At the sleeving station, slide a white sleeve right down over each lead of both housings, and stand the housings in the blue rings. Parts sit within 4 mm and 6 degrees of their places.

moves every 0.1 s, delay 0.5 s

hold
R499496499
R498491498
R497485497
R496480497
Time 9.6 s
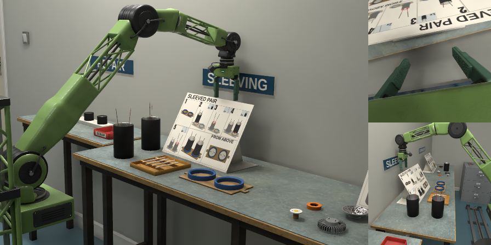C512 R548593822500600500430500572104e458507754

R496479496
R496483497
R498490498
hold
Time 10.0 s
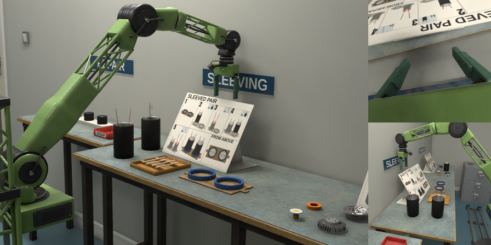C512 R548589821500600500430500572104e456506753

hold
hold
hold
B500502499
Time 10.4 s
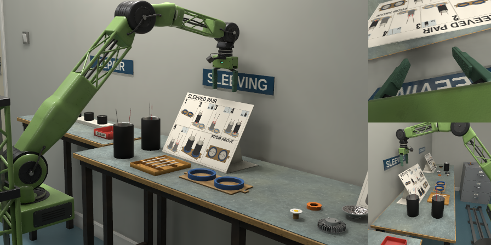C512 R546582820500600500430500572104e454504751

B500506496
B500513492
B500520488
B500526484
B499532481
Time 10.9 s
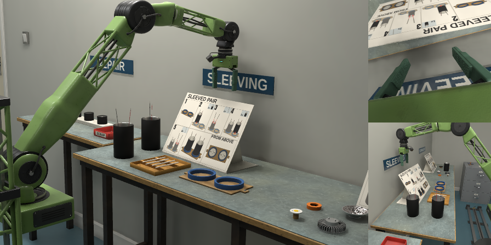C512 R546582820500600500430500572104e454504751

B498538477
B498544474
B497549471
B495553468
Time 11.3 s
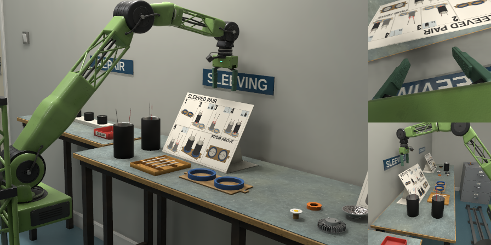C512 R546582819500600500433500574104e451504754

B493557465
B492561463
B490565462
B486567461
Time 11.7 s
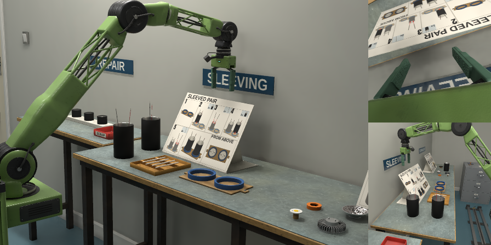C512 R543582817500600500438500579104e444504759

B484568459
B483568458
B480568458
B477568458
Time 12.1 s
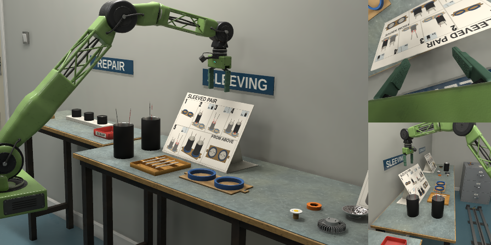C512 R538582812500600500447500585104e432504765

B475567459
B474564460
B473561461
B473557462
